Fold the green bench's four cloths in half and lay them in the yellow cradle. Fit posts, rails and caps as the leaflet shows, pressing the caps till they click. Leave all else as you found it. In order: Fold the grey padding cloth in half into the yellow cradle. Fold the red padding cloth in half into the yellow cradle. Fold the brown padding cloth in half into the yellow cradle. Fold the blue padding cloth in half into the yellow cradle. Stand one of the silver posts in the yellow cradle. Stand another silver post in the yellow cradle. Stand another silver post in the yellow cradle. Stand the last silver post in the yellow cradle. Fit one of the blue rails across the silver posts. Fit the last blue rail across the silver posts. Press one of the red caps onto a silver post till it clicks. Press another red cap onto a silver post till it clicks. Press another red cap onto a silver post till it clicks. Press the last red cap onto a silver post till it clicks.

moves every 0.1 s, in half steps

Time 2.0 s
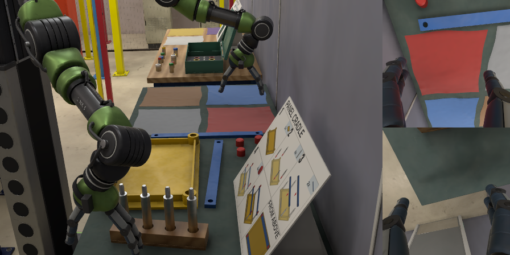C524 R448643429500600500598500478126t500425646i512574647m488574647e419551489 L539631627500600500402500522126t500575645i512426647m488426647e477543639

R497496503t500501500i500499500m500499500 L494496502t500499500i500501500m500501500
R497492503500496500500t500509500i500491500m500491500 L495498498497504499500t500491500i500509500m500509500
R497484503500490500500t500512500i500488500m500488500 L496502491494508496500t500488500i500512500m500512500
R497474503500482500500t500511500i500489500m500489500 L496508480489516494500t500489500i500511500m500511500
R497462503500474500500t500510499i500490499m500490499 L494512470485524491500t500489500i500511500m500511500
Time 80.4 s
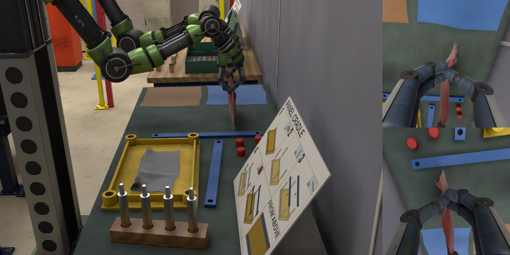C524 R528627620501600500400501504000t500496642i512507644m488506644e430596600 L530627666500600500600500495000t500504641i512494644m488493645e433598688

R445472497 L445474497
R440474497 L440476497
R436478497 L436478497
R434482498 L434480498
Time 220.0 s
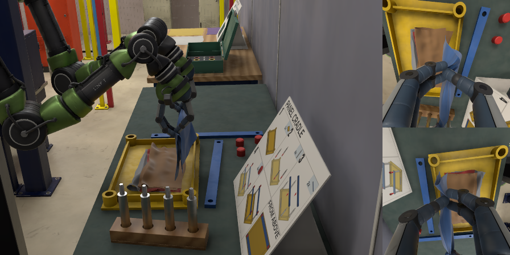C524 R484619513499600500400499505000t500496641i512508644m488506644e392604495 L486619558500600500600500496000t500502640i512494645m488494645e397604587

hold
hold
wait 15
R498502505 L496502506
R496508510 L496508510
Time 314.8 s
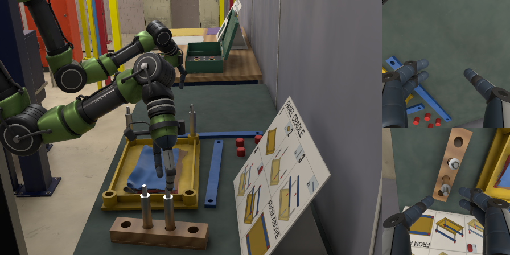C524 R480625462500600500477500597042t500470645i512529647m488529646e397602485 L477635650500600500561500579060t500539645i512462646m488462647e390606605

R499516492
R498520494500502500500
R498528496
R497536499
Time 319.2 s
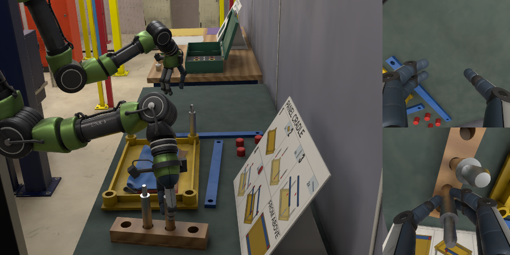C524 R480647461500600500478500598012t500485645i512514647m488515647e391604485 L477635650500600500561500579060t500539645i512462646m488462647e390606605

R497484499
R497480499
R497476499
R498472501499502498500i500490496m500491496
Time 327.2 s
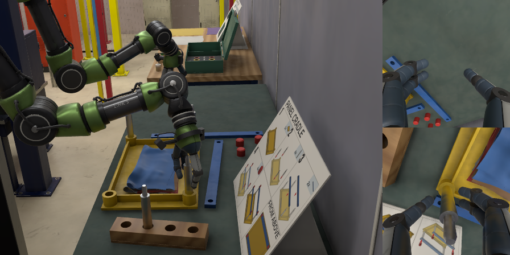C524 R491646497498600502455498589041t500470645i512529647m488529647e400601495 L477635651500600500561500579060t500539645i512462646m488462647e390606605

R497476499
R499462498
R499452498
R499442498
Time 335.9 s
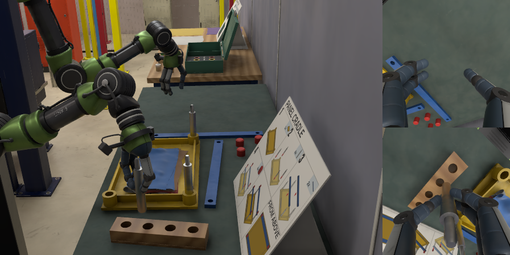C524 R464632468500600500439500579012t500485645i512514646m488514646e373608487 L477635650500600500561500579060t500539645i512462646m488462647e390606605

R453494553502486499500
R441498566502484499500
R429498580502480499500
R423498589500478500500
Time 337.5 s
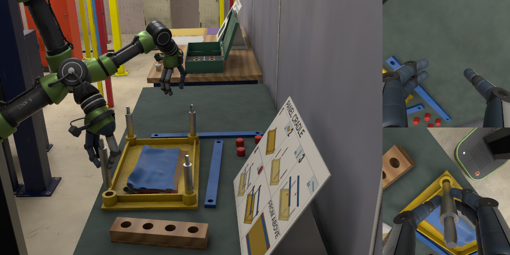C524 R437634499500600500421500561012t500485645i512514646m488514646e347606480 L477635650500600500561500579060t500539645i512462646m488462647e390606605

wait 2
R499502498
R499506498503498501500
R500510496
R500512496
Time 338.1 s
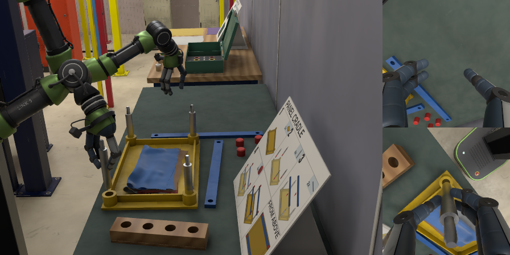C524 R437635499499600501420499561012t500485645i512514646m488514646e347606481 L477635650500600500561500579060t500539645i512462646m488462647e390606605

R500512496501500502500
R498510496
R499506498503500501500
R497504499
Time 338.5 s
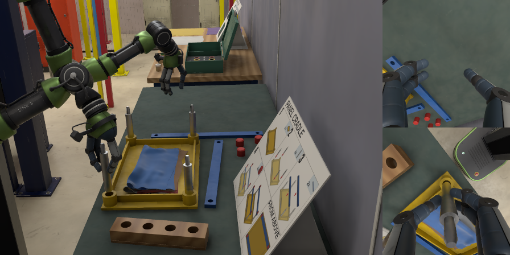C524 R438637499498600501420498561012t500485645i512514646m488514646e347606481 L477635650500600500561500579060t500539645i512462646m488462647e390606605

R497504499
R497504499
R497506499
R497506499
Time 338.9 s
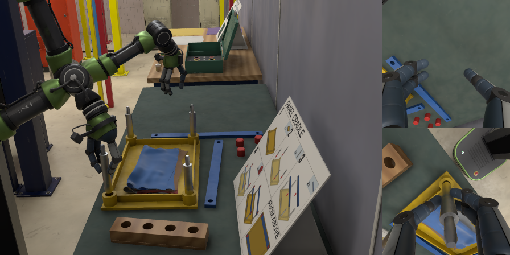C524 R438638499498600502420497561012t500485645i512514646m488514646e346606481 L477635650500600500561500579060t500539645i512462646m488462647e390606605

R497508499
R499508498t500513494i500488495
R499510498
R499512498
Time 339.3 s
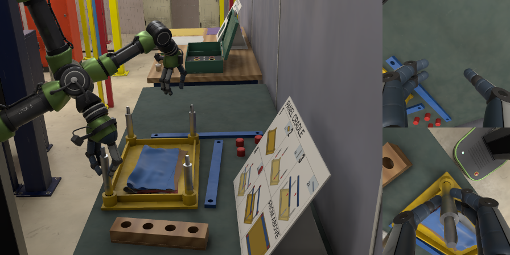C524 R438639499498600502420497560012t500485644i512514646m488514646e346606481 L477635650500600500561500579060t500539645i512462646m488462647e390606605

R498512501
R498512501
R498512501
R497512499
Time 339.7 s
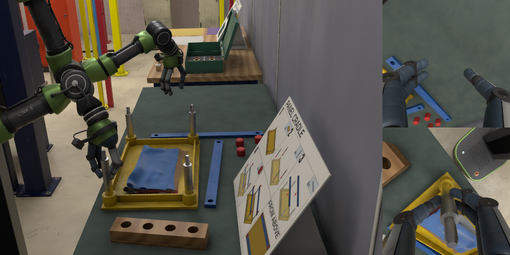C524 R438642499498600502420497561012t500485644i512514646m488514646e345605480 L477635650500600500561500579060t500539645i512462646m488462647e390606605

R497512499
R497512499
R497512499
R497512499
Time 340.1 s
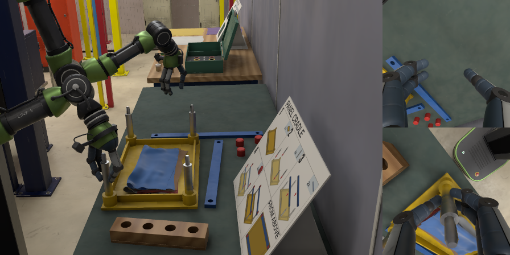C524 R438644499498600502420497561012t500485644i512514646m488514646e345605480 L477635650500600500561500579060t500539645i512462646m488462647e390606605

R497512499
R499512498
R499512498
R497512499
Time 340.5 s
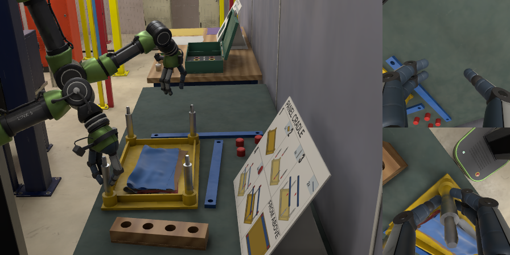C524 R438646499498600502420497560012t500485644i512514646m488514646e344605480 L477635650500600500561500579060t500539645i512462646m488462647e390606605

R498510501
hold
R497506499
hold
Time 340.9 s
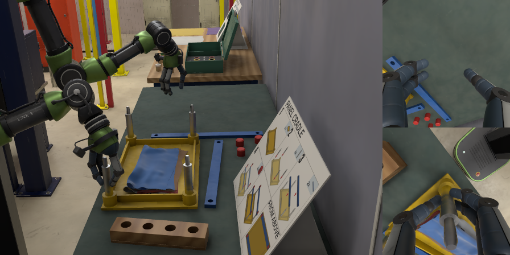C524 R438647499499600502420498561011t500485644i512514645m488514646e344605480 L477635651500600500561500579060t500539645i512462646m488462647e390606605

hold
R497504499t500507498i500494498m500494498
R497502499t500499500i500499500m500499500
R497500499t500498500i500501500m500501500
Rt500497500i500503500m500503500
Rt500497500i500504500m500504500
R497500499t500492500i500509500m500510500
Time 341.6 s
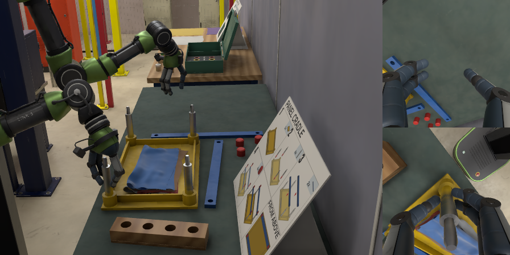C524 R438647499498600502420497561019t500481644i512518646m488518646e344605480 L477635650500600500561500579060t500539645i512462646m488462647e390606605

Rt500489500i500512500m500512500
Rt500491501i500510501
hold
hold
Rt500499500
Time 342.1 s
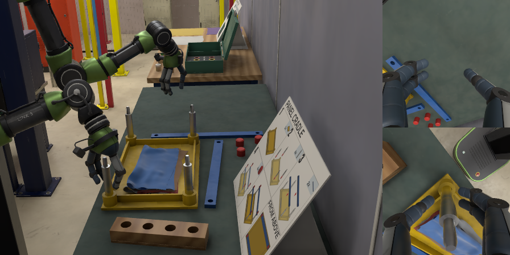C524 R438647499498600502420498561041t500471645i512529647m488529646e344605480 L477635650500600500561500579060t500539645i512462646m488462647e390606605

R497498499t500499500
R497488499
R497476499
R497462499
R498452501
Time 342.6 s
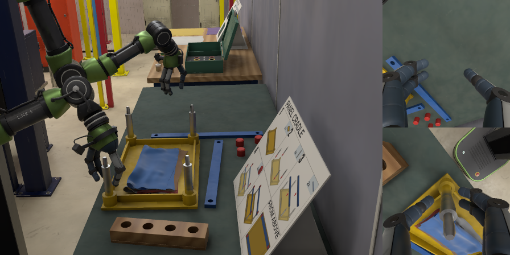C524 R438644499498600502420498561041t500470645i512529647m488529646e344605480 L477635650500600500561500579060t500539645i512462646m488462647e390606605

R500442500
R500434500
R497430499
R497432499
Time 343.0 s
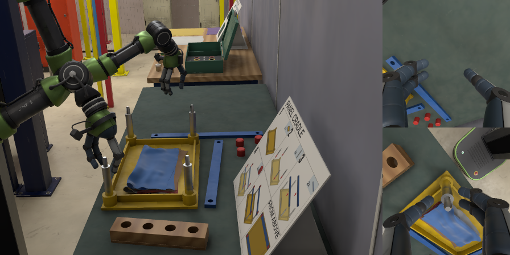C524 R438634499499600502420498561041t500470645i512529647m488529646e347606481 L477635650500600500561500579060t500539645i512462646m488462647e390606605

R497438499
R497448499
R497466499
hold
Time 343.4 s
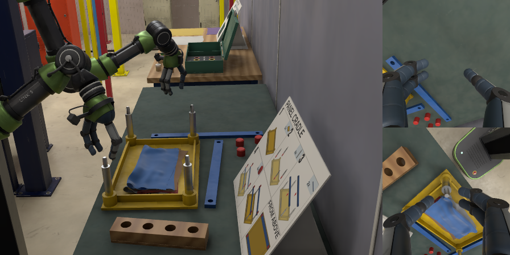C524 R438625499499600502420498560041t500470645i512529647m488529646e351607483 L477635651500600500561500579060t500539645i512462646m488462647e390606605

hold
hold
hold
R498500494 L504498494500496500500t500495500i500505500m500505500
R498498490498502501500 L514500487500492500500
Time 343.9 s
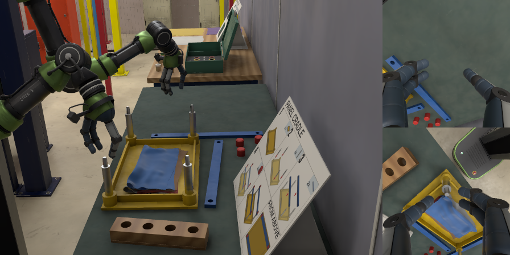C524 R438624498498600502420498561041t500470645i512529647m488529646e352607483 L478635650500600500560500580056t500537646i512464647m488464647e390606605

R499496483497502499500 L526502478500484500500t500495500i500505500m500505500
R501496478 L536504472502480499500t500499500i500501500m500501500
R504496472499504498500 L543508462502474499500t500493499i500505499m500505499
R504496468499504498500 L547510456502472499500t500497500i500503500m500503500
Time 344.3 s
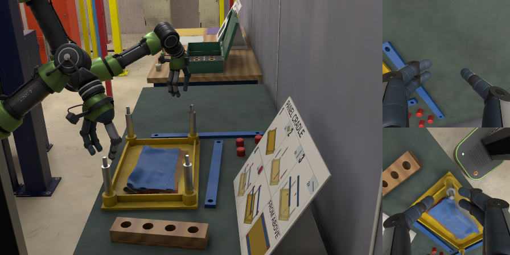C524 R438624495499600501421498562041t500470645i512529647m488529646e351607483 L484637645500600500550500587046t500532645i512468646m488468646e395605605

R506494463497504499500 L549514451500472500500t500493498i500506499m500506499
R505494461497504499500 L547516447500472500500t500501500i500500501m500501500
R507494460 L548518445500472500500
R508494458499504498500 L548520443500472500500
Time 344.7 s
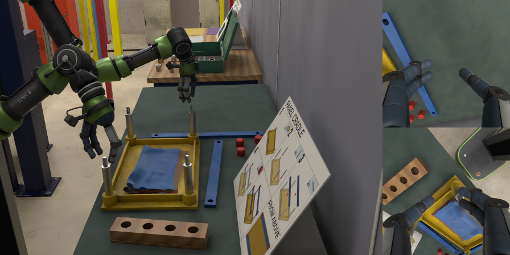C524 R440623488499600500423499564041t500470645i512529647m488529646e351607485 L492640637500600500535500594044t500531645i512470647m488470646e402603604

R512494451 L548524439500472500500
R515494448499504498500 L549528431499472498500
R518496445 L549534425499472498500
R519496442 L546538424500474500500
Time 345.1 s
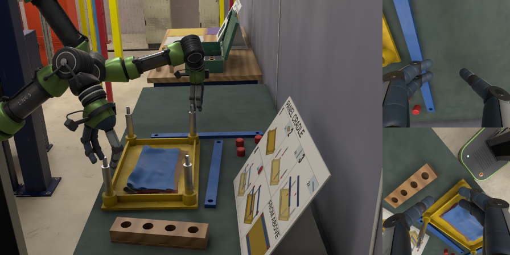C524 R442622480500600500424500565041t500470645i512529647m488529646e353607487 L501645625500600500519500598045t500532645i512469647m488470646e410599601

R520496444500504500500 L540540425500476500500
R518496449 L533540430500480500500
R514496457500504500500 L524538438500484500500
R510496463497504499500 L516536445500486500500
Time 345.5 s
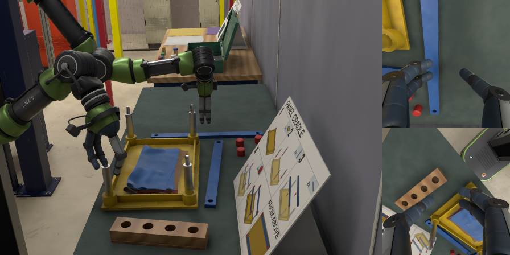C524 R446622471499600500425499566041t500470645i512529647m488529646e357607488 L506652614500600500508500600045t500532645i512469647m488470646e418596598

R509498470 L508534453500490500500
R507498475 L506532458499492498500
R506498482500502500500 L503530471
R502498488 L500528480
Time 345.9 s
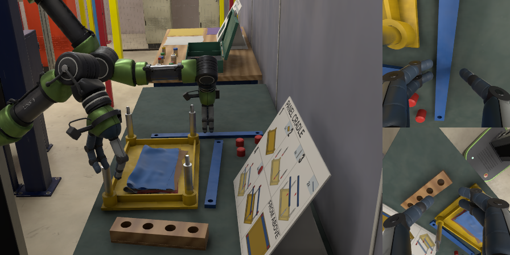C524 R447621467500600500426500568041t500470645i512529647m488529646e359608488 L508658607500600500503500600045t500532645i512469647m488470646e421594595

R500498494 L498524490
R498498496 L498522494
R499498498 L497520499
L498518501
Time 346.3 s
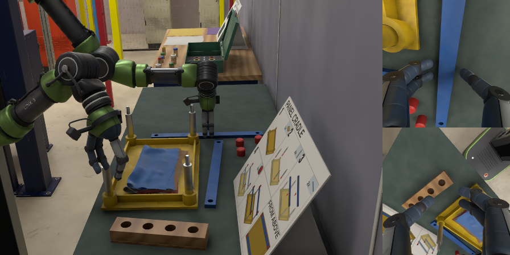C524 R447621466500600500427500568041t500470645i512529647m488529646e360608488 L508662606500600500503500600045t500532645i512469647m488470646e421594594

R499500498 L498516501
L498512501
L498508501
L498506501
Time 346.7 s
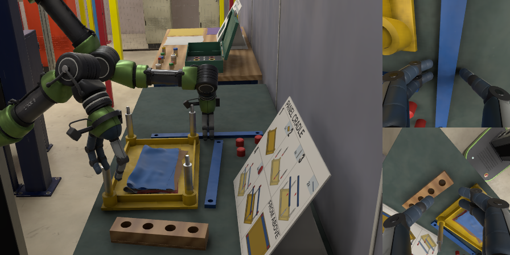C524 R448621466500600500427500568041t500470645i512529647m488529646e360608488 L508664606500600500503500600045t500532645i512469647m488470646e422593594

R498498501
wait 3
Lt500497500i500504499m500503500
Li500503499m500502500
L498498501t500490498i500509498m500508499
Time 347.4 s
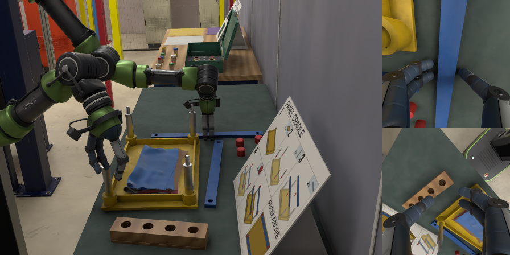C524 R448621466500600500427500568041t500470645i512529647m488529646e360608488 L508664606500600500503500600041t500530645i512471646m488472646e422593594

Lt500482495i500515497m500514497
Lt500478492i500518495m500517495
Lt500482494i500515496m500515496
Lt500482494i500516496m500515496
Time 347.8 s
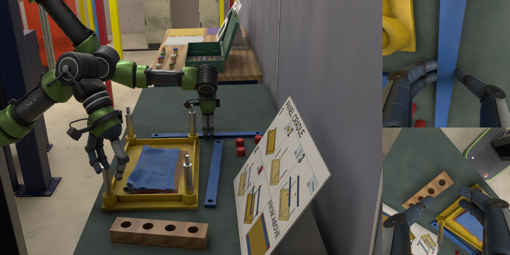C524 R448621466500600500427500568041t500470645i512529647m488529646e360608488 L508664606500600500503500600025t500521643i512479645m488479645e422593594

hold
Lt500482493i500516495m500515495
Lt500481493m500515495
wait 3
L498496501
L498492501
L498486501
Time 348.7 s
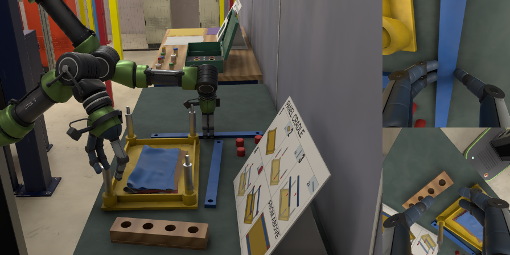C524 R448621466500600500427500568041t500470645i512529647m488529646e360608488 L508664606500600500503500600024t500521644i512479646m488479646e422593594

L498476501500498500500
L498468501
L498462501
L498456501
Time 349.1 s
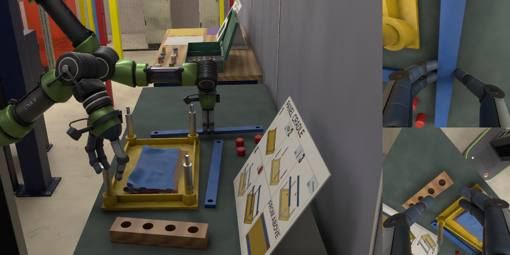C524 R448621466500600500427500568041t500470645i512529647m488529646e360608488 L508659606500600500503500600024t500521644i512479646m488479646e421594594

L496448502
L497438503
L496428506
L497420508
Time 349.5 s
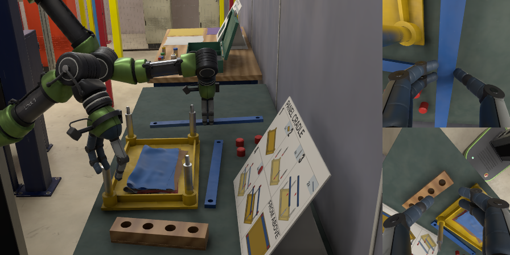C524 R448621466500600500427500568041t500470645i512529647m488529646e360608488 L508651607500600500503500600024t500521644i512479646m488479646e420594595

L496416506
L496416506
L494422502
L492428501501502502500
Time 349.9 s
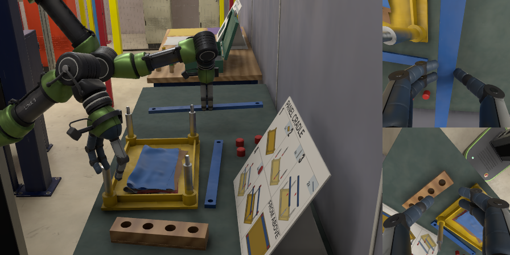C524 R448621466500600500427500568041t500470645i512529647m488529646e360608488 L507636608500600500503500600024t500521644i512479646m488479646e421594595

L490434496501504502500
L487436495500506500500
L485440491500508500500
L483446490500508500500
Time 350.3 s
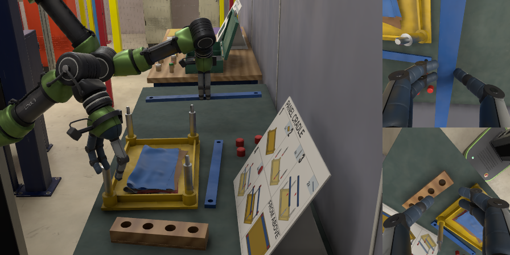C524 R448621466500600500427500568041t500470645i512529647m488529646e360608488 L505626607500600500506500600024t500521644i512479646m488479646e421594595

L480456489500510500500
L477466488500512500500
L473478483500516500500
L468484476500520500500
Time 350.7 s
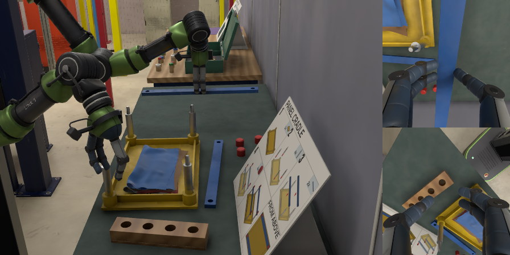C524 R448621466500600500427500568041t500470645i512529647m488529646e360608488 L502621605500600500514500599024t500521644i512479646m488479646e419595594

L460488467500526500500
L455488460500532500500
L447490453500536500500
L443490446500540500500
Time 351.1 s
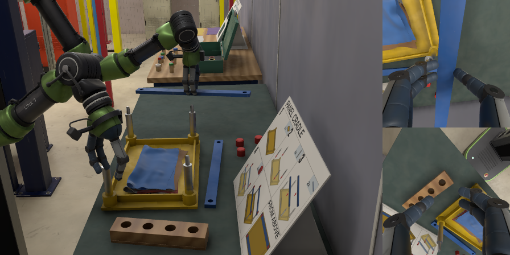C524 R448621466500600500427500568041t500470645i512529647m488529646e360608488 L494620598500600500532500595024t500521644i512479646m488479646e412599592

L438492441501544502500
L438492440501548502500
L435494438500548500500
L435494438498548501500
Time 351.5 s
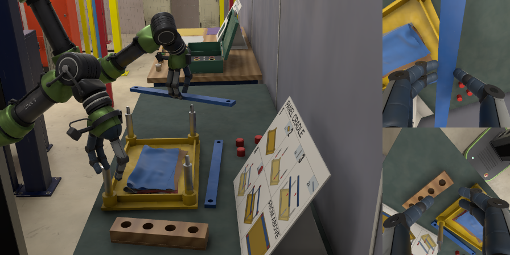C524 R448621466500600500427500568041t500470645i512529647m488529646e360608488 L484619588500600501556499583024t500521644i512479646m488479646e401603591

L435496438498546501500
L438496440498544501500
L438496440500542500500
L438496441500540500500
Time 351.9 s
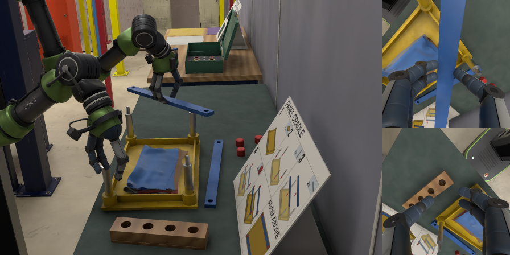C524 R448621466500600500427500568041t500470645i512529647m488529646e360608488 L474619578500600501575499566024t500521644i512479646m488479646e391606591

L436498440500540500500
L435498438498540501500
L434500437498540501500
L433500435498540501500
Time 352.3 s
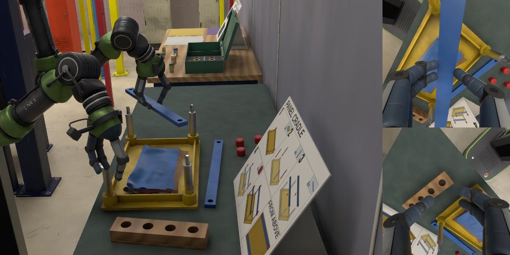C524 R448621466500600500427500568041t500470645i512529647m488529646e360608488 L463619567500600500588500547024t500521644i512479646m488479646e382607592

L433500435500540500500
L434500437500540500500
L438500440500538500500
L439500443499534503500
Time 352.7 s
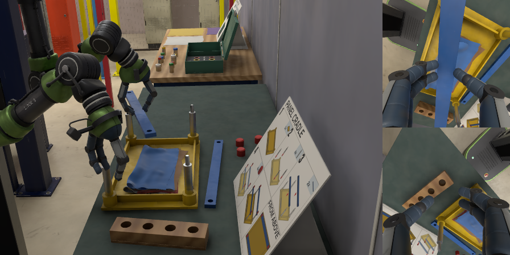C524 R448621466500600500427500568041t500470645i512529647m488529646e360608488 L453620556501600501597499526024t500521644i512479646m488479646e375608595

L446500449498532501500
L453502455498528501500
L460502462500524500500
L465502469500518500500
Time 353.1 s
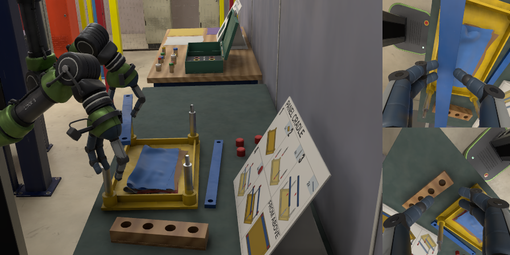C524 R448621466500600500427500568041t500470645i512529647m488529646e360608488 L445620549501600501600499510024t500521644i512479646m488479646e372608597

L469502474500516500500
L473504477498514501500
L476504480498514501500
L480504483498512501500
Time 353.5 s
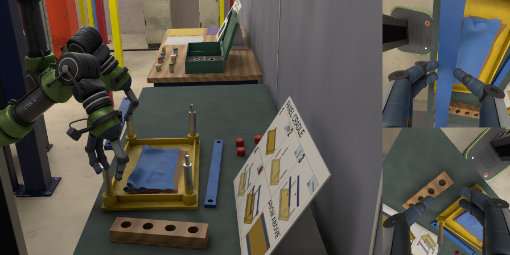C524 R448621466500600500427500568041t500470645i512529647m488529646e360608488 L441621545500600500600500501024t500521644i512479646m488479646e371608599

L484504487500510500500t500482493i500517494
L487504490
L490504496
L493502499500502500500
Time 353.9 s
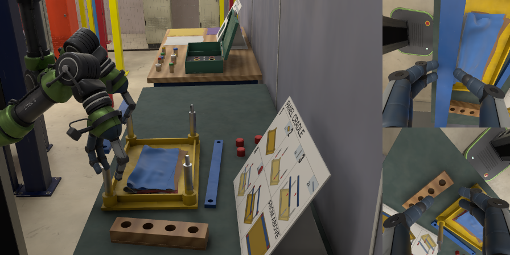C524 R448621466500600500427500568041t500470645i512529647m488529646e360608488 L439623543500600500600500498024t500521644i512479646m488479646e370608599

L496500500
hold
hold
L498498501
L497502499502500499500
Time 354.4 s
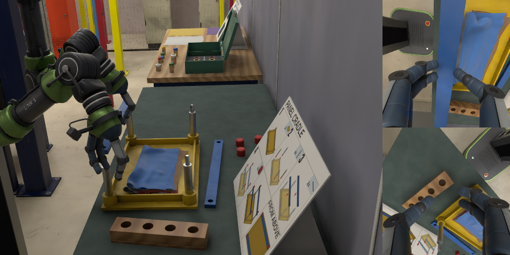C524 R448621466500600500427500568041t500470645i512529647m488529646e360608488 L439623543500600500600500497024t500521644i512479646m488479646e370608600

L497504499
L497506499504500500500
L498504501
L498504501
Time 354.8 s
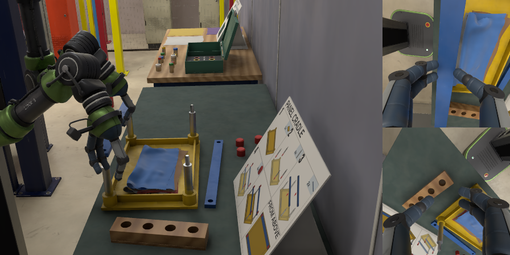C524 R448621466500600500427500568041t500470645i512529647m488529646e360608488 L439624543500600502600500497024t500521644i512479646m488479646e370608600

L498502501502502499500
L498502501
L498502501
L498504501
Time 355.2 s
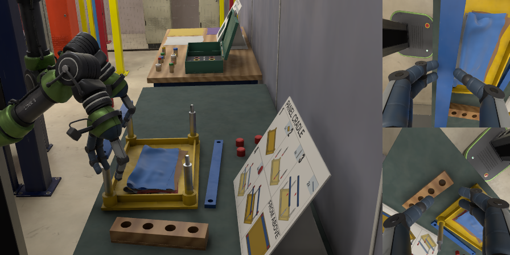C524 R448621466500600500427500568041t500470645i512529647m488529646e360608488 L439625543500600503600500496024t500521644i512479646m488479646e370608600

L498506501
L498506501
L496506502
L496506502
